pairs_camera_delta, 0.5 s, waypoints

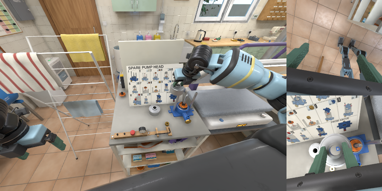R 201 -65 562, -5 35 93, 99 -7 8, 35. L -361 201 355, 0 75 66, 97 -16 18, 110. Base. Head -14 41. Camera 565, 0 -75 -66

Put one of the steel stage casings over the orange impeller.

R: position x=+76 y=+17 z=+21 rotation rx=+0.1 ry=+0.1 rz=+0.1 grip=-35 | L: rotation rx=+0.0 ry=+0.0 rz=+0.1 | base forward=+0 left=+0 turn_left=+0.0
